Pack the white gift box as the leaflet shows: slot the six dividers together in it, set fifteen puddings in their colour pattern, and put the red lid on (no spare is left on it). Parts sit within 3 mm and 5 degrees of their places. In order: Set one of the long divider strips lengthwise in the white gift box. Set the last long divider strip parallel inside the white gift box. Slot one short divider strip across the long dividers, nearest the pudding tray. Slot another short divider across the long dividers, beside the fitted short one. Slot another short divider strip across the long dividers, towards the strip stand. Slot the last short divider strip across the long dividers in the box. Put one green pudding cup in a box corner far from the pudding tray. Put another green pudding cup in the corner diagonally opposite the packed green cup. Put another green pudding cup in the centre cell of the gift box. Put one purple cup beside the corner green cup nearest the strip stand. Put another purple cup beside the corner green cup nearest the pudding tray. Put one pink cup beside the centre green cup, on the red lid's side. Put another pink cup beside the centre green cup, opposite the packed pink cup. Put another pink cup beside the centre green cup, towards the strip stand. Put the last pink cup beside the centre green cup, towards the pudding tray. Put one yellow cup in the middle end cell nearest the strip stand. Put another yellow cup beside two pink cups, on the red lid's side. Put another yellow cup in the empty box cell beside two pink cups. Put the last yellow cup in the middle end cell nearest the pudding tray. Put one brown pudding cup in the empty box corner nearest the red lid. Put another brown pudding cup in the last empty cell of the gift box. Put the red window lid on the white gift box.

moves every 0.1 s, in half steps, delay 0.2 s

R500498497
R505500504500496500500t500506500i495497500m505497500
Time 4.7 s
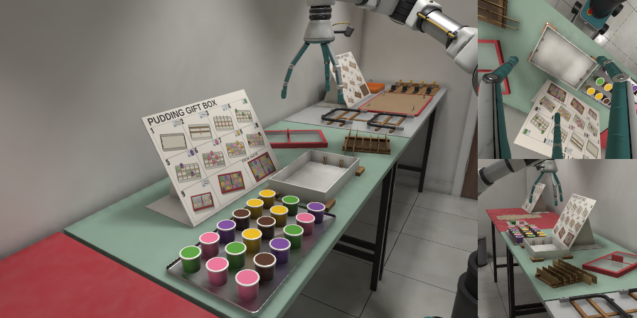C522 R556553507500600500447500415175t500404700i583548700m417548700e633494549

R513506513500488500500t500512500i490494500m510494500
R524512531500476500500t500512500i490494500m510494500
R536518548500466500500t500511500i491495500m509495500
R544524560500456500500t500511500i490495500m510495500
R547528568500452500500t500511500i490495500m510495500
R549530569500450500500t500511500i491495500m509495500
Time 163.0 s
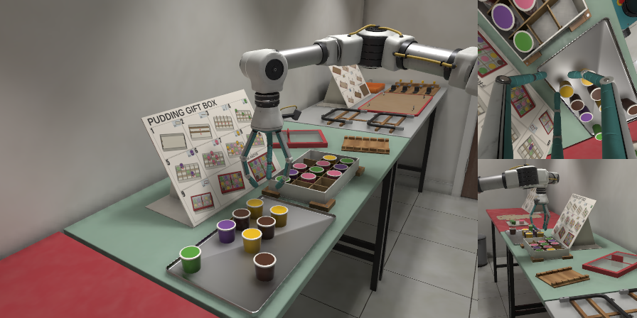C522 R513600456500600500478500402052t500468699i528516700m472516700e588521499

R486520480
Re494502495
hold
hold
hold
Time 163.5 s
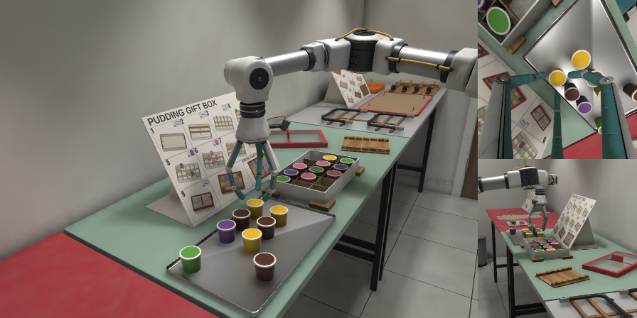C522 R507603450500600500472500404052t500468699i528516700m472516700e583522495

hold
R500510497
R500522497
R500532497
R500532497502502501500
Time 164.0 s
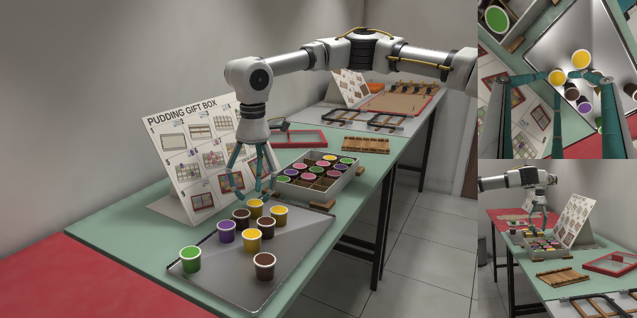C522 R507604450500600500472500404052t500468699i528516700m472516700e583522495

R500522497
R501512496
hold
Rt500502501i497498500m503498500
Rt500508501i495497500m505497500
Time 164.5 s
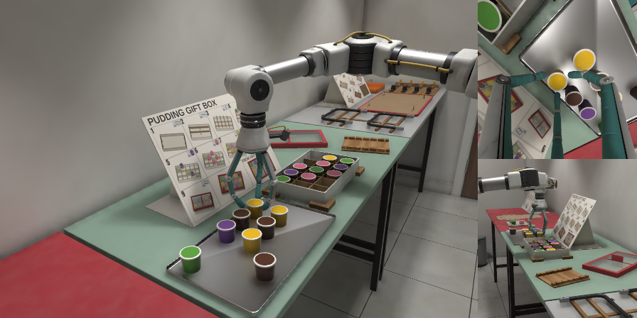C522 R507609450500600500472500404052t500468699i528516700m472516700e583525495

Rt500505500
Rt500506500i495497500m505497500
Rt500503499i497498499m503498499
Rt500508498i492495497m508495497
R500494497t500510497i489494496m512494496
R500476497
R501452498m511493497
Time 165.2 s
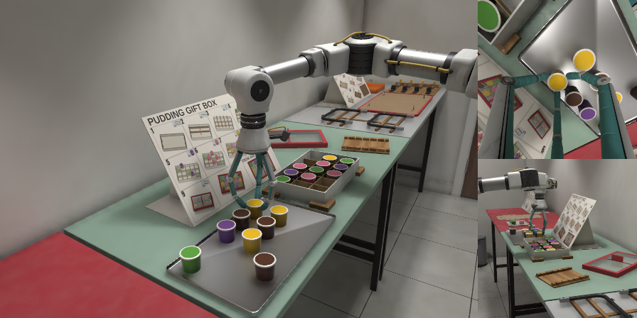C522 R507609449500600500472500404040t500474700i523513699m477513699e583525495

R503418503t500508498i490493497
R511398515498498499500
R531412544498496499500
R553442576498494496500
R571472605498492496500
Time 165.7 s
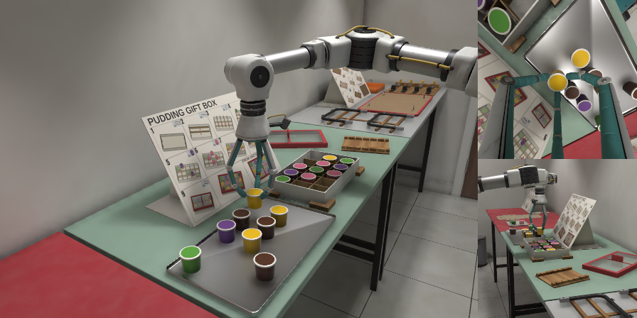C522 R507600450499600500472500404040t500475699i523513699m477514699e584520495

R579486617498490496500
R581494621498490496500
R584496621498490496500
R581498621498490496500
R584500621498490496500i489494497e599512547
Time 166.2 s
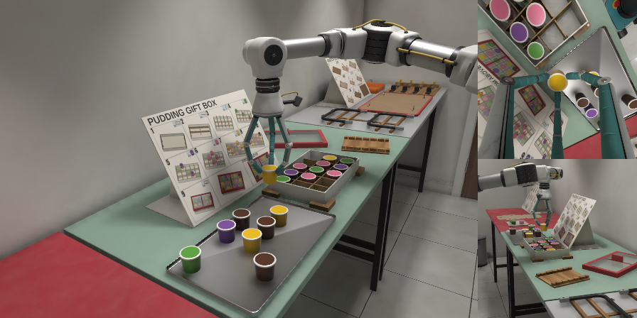C522 R519592469501600499477499403040t500475699i523513699m477514699e600518507

R584500621497490495500e597510540
R584500621497490495500e597508535
R581498621498490496500
R581498621498490496500
R581500618498490496500
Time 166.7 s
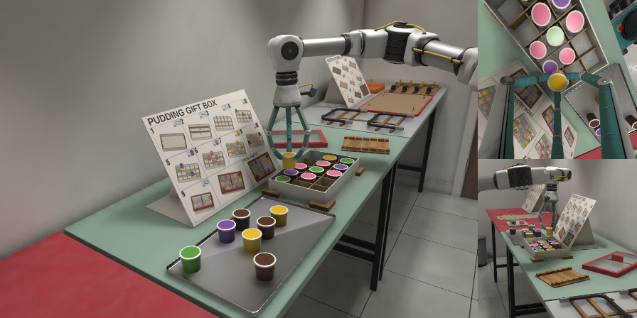C522 R537593495504600496484497401040t500475699i523514699m477514699e623521517

R574504610498490496500
R560526584
R539546556
R521558528
R508556512
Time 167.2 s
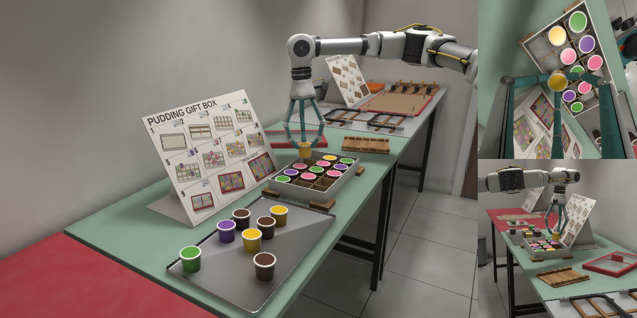C522 R550594515506600495490496401040t500475699i523514699m477514699e635523520

R503548503
R501540498
R500526497
hold
hold
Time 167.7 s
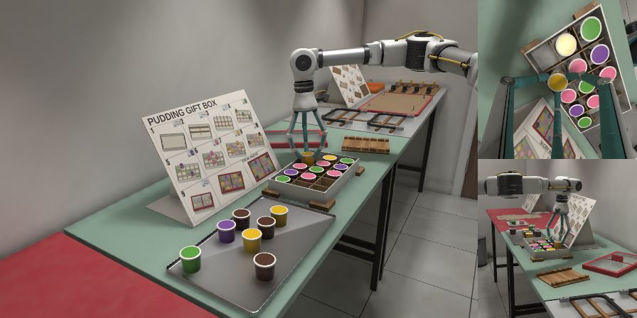C522 R553605519507600495490496401040t500475699i523514699m477514699e637528521

hold
hold
R501502496500498500500
R500506497t500506499i492495498m508494498
R500506497t500502499i497498499m503498499
Rt500499500i501500500m499500500
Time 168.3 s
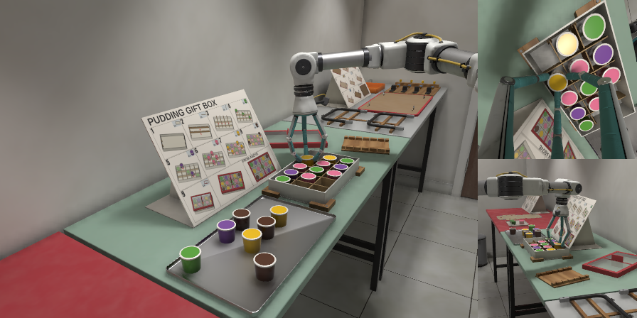C522 R553607519507600495491496400040t500475699i523514699m477514699e637528521

Rt500499500i501501500m499501500
Rt500498500i502501500m499501500
Rm499501500
R503494497m499501500
R501476496t500499500
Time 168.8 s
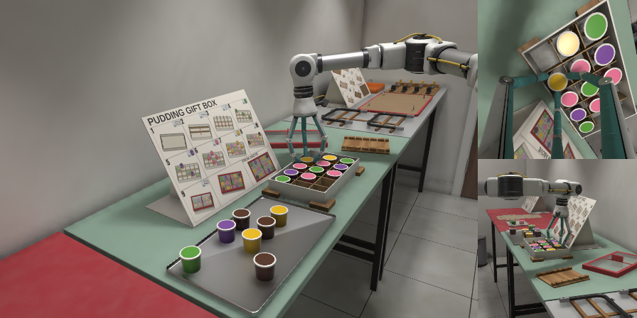C522 R553608519507600495491496400045t500472699i525515699m475515700e637529521

R499456492500498500500t500497500i502501500m498501500
R487446466500486500500t500496500i503501500m498501500e485474496
R476450435502472501500m498501500e471476494
R465466405502460501500e460480492
R460480390502452504500
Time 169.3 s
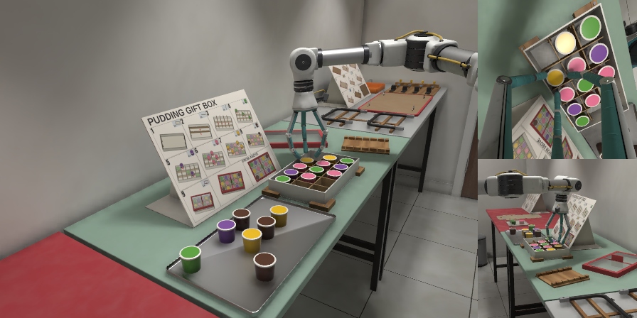C522 R551602515507600496497496400051t500468699i528516699m473516700e635525520

R458490383500450503500
R456494382500448503500
R456496379500448503500
R454498377500446503500
R456498379499448504500
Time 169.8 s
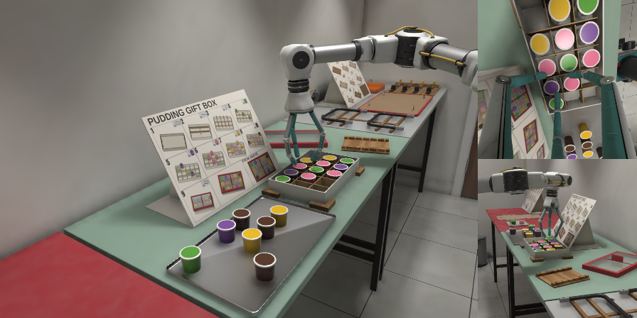C522 R543599494506600499530497405052t500468699i528516699m472516700e624523518

R456498379499448504500e428494473
R456498379499448504500
R456498379499446504500
R456500379499446504500
R456500379499448504500
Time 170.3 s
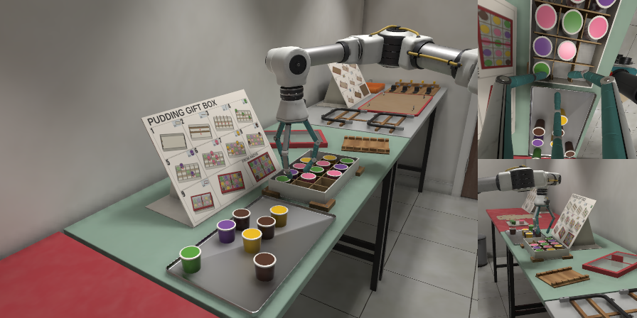C522 R534599471504600501561498421052t500468699i528516699m472516700e609522512

R456498379499448504500
R456498382499448504500
R460500390497452503500
R466504403497458503500
R476512430497470503500e458508469
